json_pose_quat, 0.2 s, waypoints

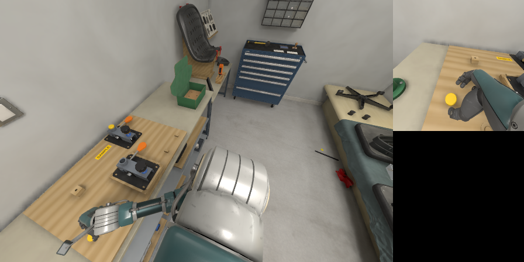R 499 43 79, 12 45 -88, 97 -25 0, 60, tips 15 10 124, 24 85 126, 6 84 125, -10 40 66, -22 39 60. Base. Head -68 49. Camera 81 -75 751, 24 -61 -75, -93 -37 0
{"arm": {"position": [0.499, 0.043, 0.079], "rotation": [0.146, -0.768, -0.593, -0.191], "gripper": 0.060, "thumb": [0.015, 0.010, 0.124], "index": [0.024, 0.085, 0.126], "middle": [0.006, 0.084, 0.125], "ring": [-0.010, 0.040, 0.066], "little": [-0.022, 0.039, 0.060]}, "base": [0.000, 0.000, 0.000], "head": [-1.194, 0.850]}

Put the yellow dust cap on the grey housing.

{"arm": {"position": [0.502, 0.052, 0.048], "rotation": [0.146, -0.768, -0.593, -0.192], "gripper": 0.047, "thumb": [0.015, 0.016, 0.124], "index": [0.024, 0.078, 0.126], "middle": [0.006, 0.077, 0.125], "ring": [-0.010, 0.041, 0.065]}}
